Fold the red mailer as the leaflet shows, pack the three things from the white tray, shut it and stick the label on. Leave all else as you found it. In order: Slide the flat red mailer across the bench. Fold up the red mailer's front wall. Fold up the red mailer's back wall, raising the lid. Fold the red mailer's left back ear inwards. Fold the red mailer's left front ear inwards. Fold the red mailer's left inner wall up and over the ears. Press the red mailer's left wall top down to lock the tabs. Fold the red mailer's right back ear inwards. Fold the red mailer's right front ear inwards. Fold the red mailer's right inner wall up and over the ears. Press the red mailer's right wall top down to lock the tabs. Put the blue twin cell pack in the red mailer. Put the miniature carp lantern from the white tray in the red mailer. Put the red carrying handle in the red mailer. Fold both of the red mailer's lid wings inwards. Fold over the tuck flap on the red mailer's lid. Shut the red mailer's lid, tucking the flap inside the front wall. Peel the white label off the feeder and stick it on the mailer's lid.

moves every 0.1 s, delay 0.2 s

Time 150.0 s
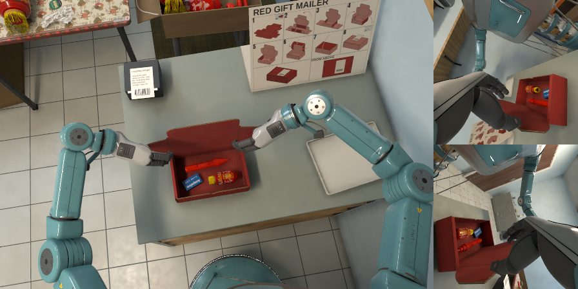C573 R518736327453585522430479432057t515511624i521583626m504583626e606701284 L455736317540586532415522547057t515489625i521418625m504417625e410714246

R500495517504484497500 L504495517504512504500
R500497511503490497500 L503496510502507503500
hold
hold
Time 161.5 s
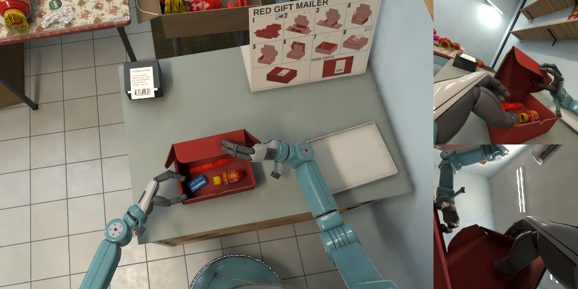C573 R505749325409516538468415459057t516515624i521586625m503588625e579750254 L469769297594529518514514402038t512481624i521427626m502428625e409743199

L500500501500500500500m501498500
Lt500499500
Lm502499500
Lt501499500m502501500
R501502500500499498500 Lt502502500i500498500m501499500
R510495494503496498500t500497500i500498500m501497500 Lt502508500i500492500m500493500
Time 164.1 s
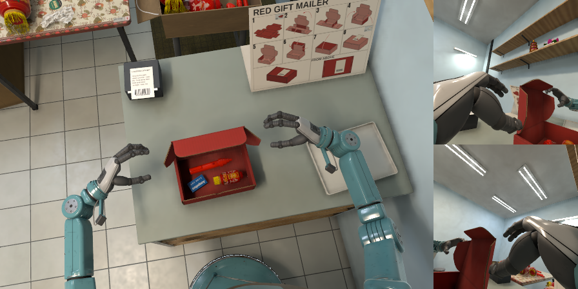C573 R535744332405531492469418547068t515506624i522588625m504588625e602741259 L445749312592530526499568426067t515494625i521412626m504412626e414743215

R498501504
L500500500
hold
hold
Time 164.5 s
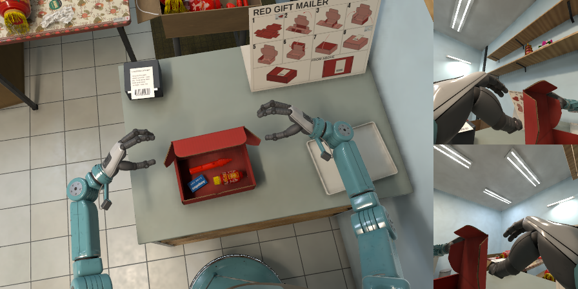C573 R532745338406530486468427560068t515506624i522588625m504588625e597738265 L448745320592530527495573432067t515494625i521412626m504412626e417742225

hold
hold
L499501499
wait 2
R498500500 L501500501
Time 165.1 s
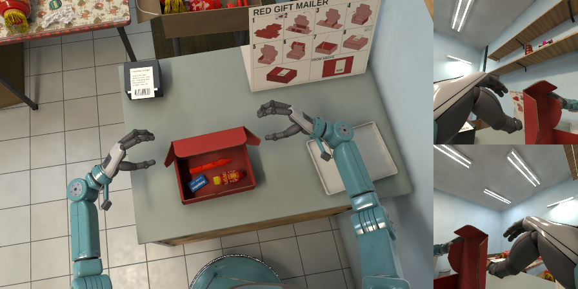C573 R532745338406530486468426559068t515506624i522588625m504588625e597738265 L448746320591530527496573432067t515494625i521412626m504412626e417742224

R490501500497500499500 L509500506498500500500
R480501500494500499500e497500501 L517500509495500499500
R478500493 L522500503496500499500
R480500485 L524500495
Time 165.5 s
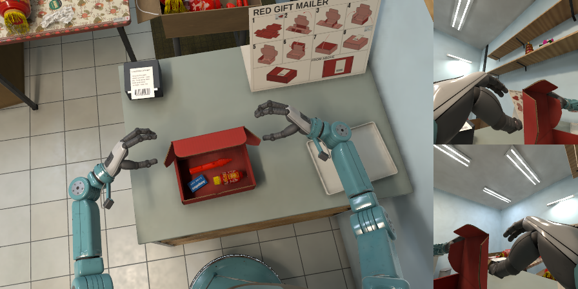C573 R529746338406531485467429562068t515506624i522588625m504588625e597738265 L451746321592531526496572430067t515494625i521412626m504412626e418742225

R482501482 L524501492
R483500484 L522501493
R483500487 L520501496
R484501490 L518501498t501501500
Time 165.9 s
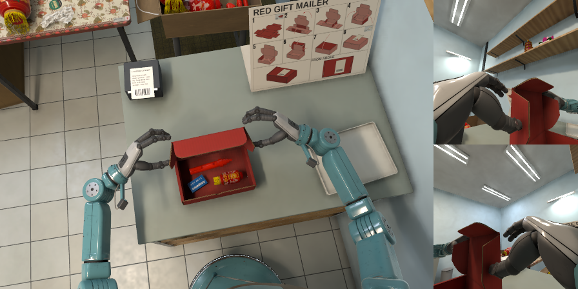C573 R520746333406531485467430563068t515505624i522588625m504588625e597741261 L461746320592531525496570429067t514494625i521412626m504412626e420745222

R491502490505500501500t500501500 L512502494505500501500
R499503488511500503500 L507503489511500502500e507506493
R502505486514500503500 L504504487514500503500e507507492
R502506486514500503500 L503505487514500503500t502500499
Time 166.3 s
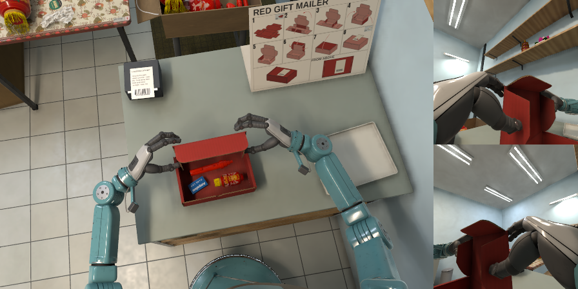C573 R516746328406531486467426559068t515506624i522588625m504588625e596744258 L467747317591531527495573432068t514495625i521412626m504412626e423747220

R502506487514500503500 L503506487514500503500t501500500i500499500
R502506488514500504500 L503507488514501503500t500495500i500503500m500502499
R502508489514500504500i499499500 L504508488514501503500t500492500i500505500m500504499
R502509489513500503500t500499500e496503496 L503509489514500502500t500495500i500504500m500502500
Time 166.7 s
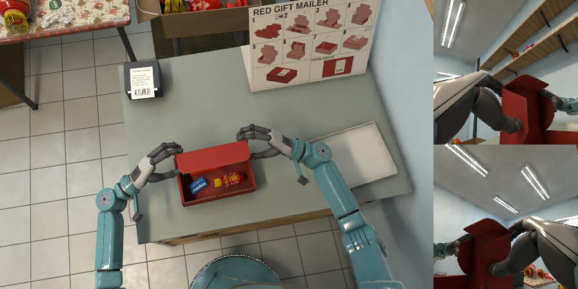C573 R517748322404529493471414542067t515506624i521589625m504588625e594748253 L468748312590529533491586450067t515494624i521411626m504412626e426750217

R502509489513500503500 L503509489514500502500m500502500
R502509490514500503500 L503509490513500503500t500499500
R502509490514499503500 L503509491513500503500i500502500
R501510491514499503500i501500500 L503510491514500503500t500501500m500499500
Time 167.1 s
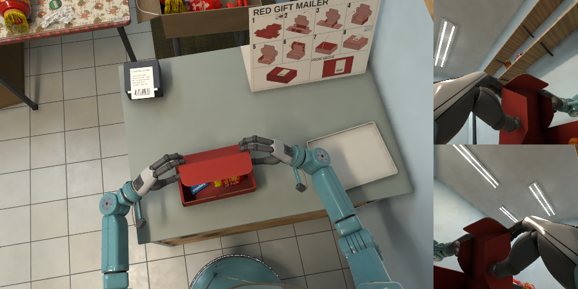C573 R518752318403525499476406524067t515506624i521588625m504588625e592750251 L469752307589524539488594469062t515491624i521413626m504415625e431752216

R501511491514500503500 L503511491514500503500
R501510492512500503500 L502511492513500503500i501501500
R501506495507500502500 L501507496508501502500
R500502499t500499500 L501502499t500501500
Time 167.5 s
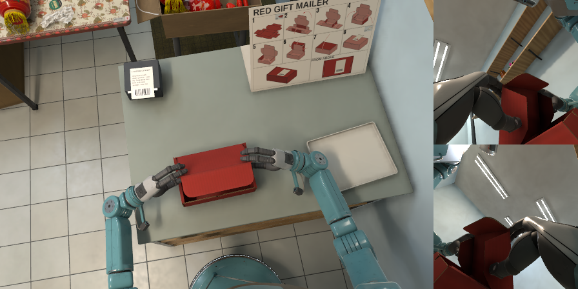C573 R519756314402520503480402503067t515506624i521588625m504588625e588751250 L470756303588520544483598489062t516491624i521413625m504415625e434753216

Li500501500
hold
R500500500501500499500t500500501 L501500500500500501500t500501500
R501498500502500494500t500506500i500497500m500498500 L500499499499500505500
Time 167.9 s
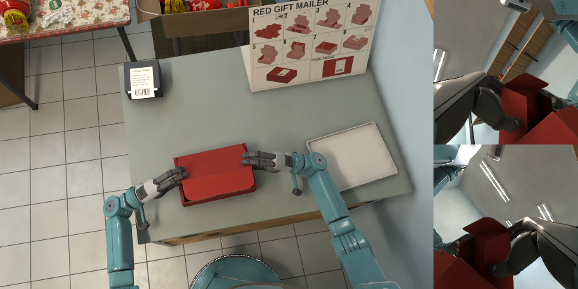C573 R519757313402519504481402499068t515506624i521588625m504588625e587751250 L470757302588519544482598493063t516491624i521412625m504414625e435753217

R503496501502500488500t501511500i499493500m500497500 L500499497498500510500e487498489
R504495501503500485500t501517499i499489500m500495500 L501499495498500512500
R504496501503500485500 L501499495497500512500
R504496501503500486500t500509499i500493500m500495500 L501499496497500512500
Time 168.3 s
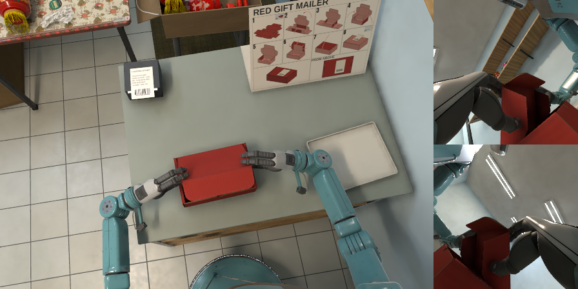C573 R520756313405531505469405497058t516512625i521584625m504586625e591750250 L470757302585529544472596491064t516492624i521412625m504414625e432753215

R504495501502500486500i500495499m500494499e522490504 L500500496498500511500
R505491500496502488500t500502500m500494500 L501506497499500507500
R506488499490504490500t500491500i501507500m500505500 L501511499t500502500i501500500m500497500
R507487499487506491500t499489501i501507501m500504501 L501513500
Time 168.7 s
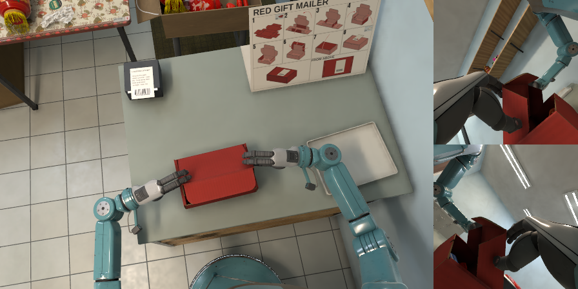C573 R522755314414551506449414494040t516522624i520576625m504579625e600747251 L470757300579544542457589488065t515493624i521411625m504414625e426751210

R507487499487506492500t499487500i500509500m500508500 L501512500i500503500m500498500
R504491499492504495500i500505500 L501508500
R498504501503499502500t500495500 L500499500500500500500t500505500i500505501
Lt500507500i500506501
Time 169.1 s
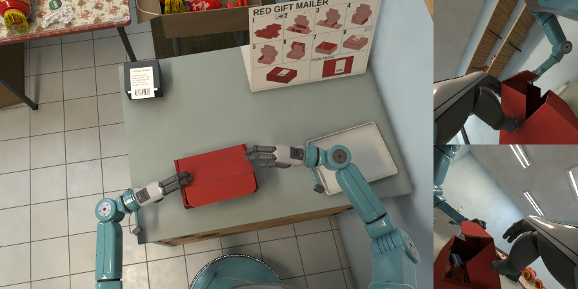C573 R525750313422562503438422514060t515510624i521584625m504585625e610742250 L470761299579544542456589488064t515490624i521408625m504412625e427752211

L500499501t500507500i501506501
hold
Lt500506500
R500499500 L500503501i500504500
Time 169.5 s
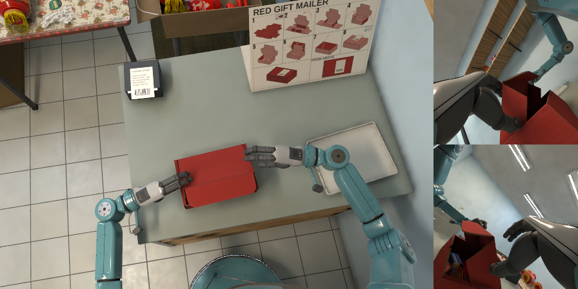C573 R524751313420560504440420510065t515507624i521586625m504587625e609743250 L470761299579544542456589488066t515493624i521412626m504412625e427752210

R502496500497501498500 L501506501t500506500
R504493500494502496500 L502509501
R505490500490504494500 L502509501499500501500t499508499
R506488500487505492500 Lt499510499
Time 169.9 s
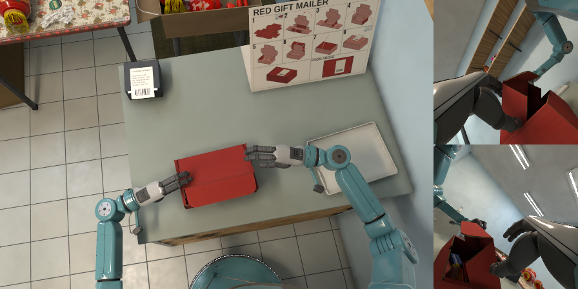C573 R525750313422562503439422513065t515507624i521586625m504587625e610743250 L470761300579544543457589488064t516491625i521412626m504412625e427752211

R507487500487506491500 Lt499513499
R506488500487506491500 Lt499514499i500504500
R504489500486506491500 Lt499516499
R501490499486506491500 Lt499517498
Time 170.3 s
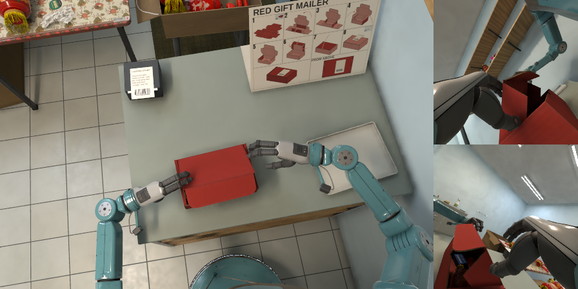C573 R528745312430571497432434531065t515507624i521586625m504587625e618736251 L470762300579545542456589488061t515488624i521412626m504412625e427752211

R498492498487506491500 Lt499517498
R492495496487507491500e507479513 Lt499518498
R481500492488507491500e500484516
R472505489488508490500
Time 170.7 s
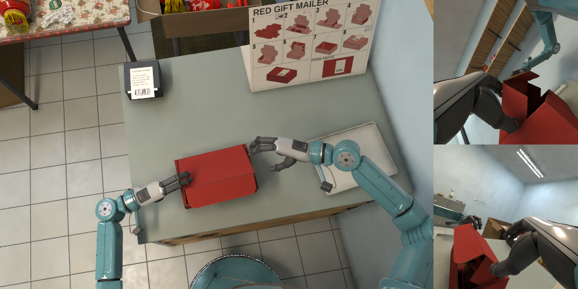C573 R528742311439579488427452549065t515507624i521586625m504587625e624726256 L470761300579545542456589488063t515490624i521413625m504412625e427752211

R467507489488508490500 Lt500518498
R467507489488508490500
R467508489489509490500 Li500502499
R471507491490508492500 Lt500517498
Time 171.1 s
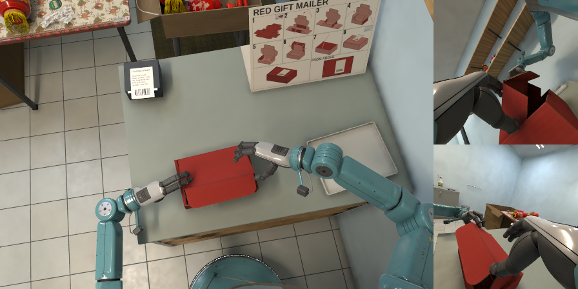C573 R516744306450584479428473564065t515507624i521586625m504587625e621722264 L470761300579545542456589488063t515491624i521413625m504412625e427752211

R483504496494505495500 Li500501500
R495501499 Lt500516498
hold
L501506500t501515497
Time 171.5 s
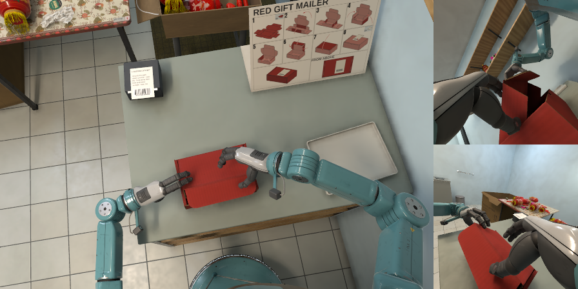C573 R507746303456586474433488573065t515507624i521586625m504587625e610725270 L470761300579545542456589488063t515490623i521412625m504412625e427752211

hold
Lt501516498
hold
R495507498498499499500
R488516496496497498500 Lt502516499
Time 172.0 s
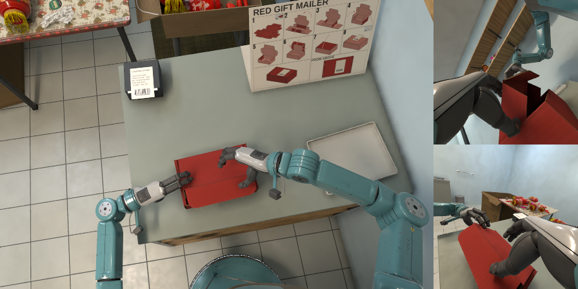C573 R507746302456586474433488573065t515507624i521586625m504587625e610725270 L470762300579545542456589488064t515491621i521412625m504412625e427752211

R488520499
R493521504501499501500 Li500502501
R497521506505499503500t500501500
R498520506507500504500 Li500499500
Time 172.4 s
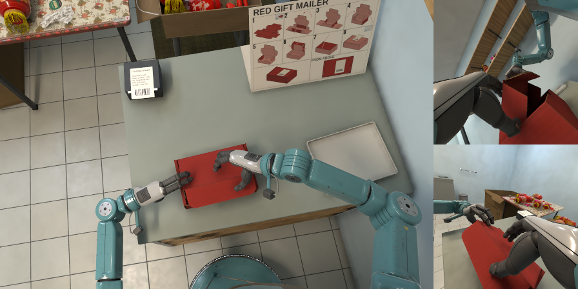C573 R503751301458586470431492572066t515506624i521586625m504587625e606727271 L470761300579545542456589488064t515491622i521413625m504412625e427752211

R500519503510500506500t499504500
R502519497513499509500t498505500
R503518494514499510500t497507500 Lt503516499i500499500
R503517495513499509500t496507500
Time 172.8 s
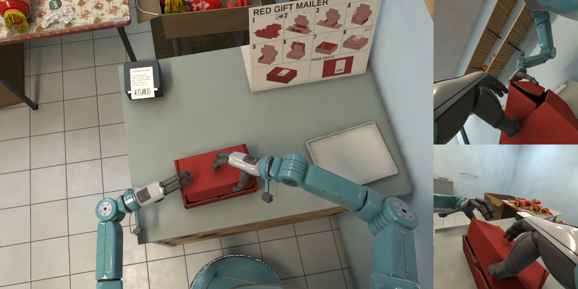C573 R502759303454586477431481570069t517503624i521586625m504587625e607731267 L471761300579545542456589488064t515491622i521413626m504412625e427752211

R502512498509499506500t495506500
Rt495506500m500499500
R500502501501500501500
hold
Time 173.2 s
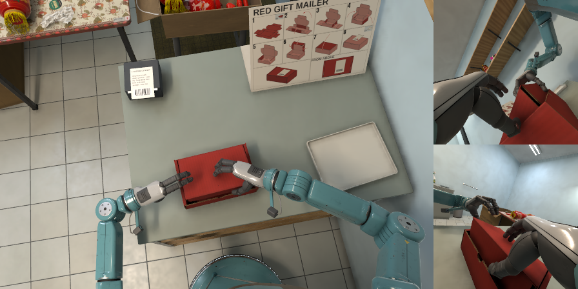C573 R503765301444582491433461563066t517506624i521586625m504588625e611735259 L471761300579545542456589488064t515491622i521412626m504412625e427752211

R500501502500500500500t496503500i500501500 Lt504516499
R500500502496501497500t496496501i500507500m501505501
R500499501491502493500t496489500i500512500m501512500
R500499499489504493500t496488500m500513500
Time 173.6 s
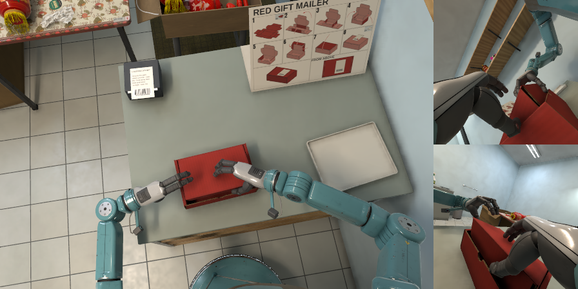C573 R503766301443582491433460563064t516508624i521586625m504588625e612735259 L471761300579545542456589488064t515491622i521412626m504412625e427752211

R501501498491504495500t496488499m500507500
R501502496492504495500t500495499m499500500 Lt504515498
R500503495491504495500t503500500
R500506495490504494500m499495500 Lt504516499
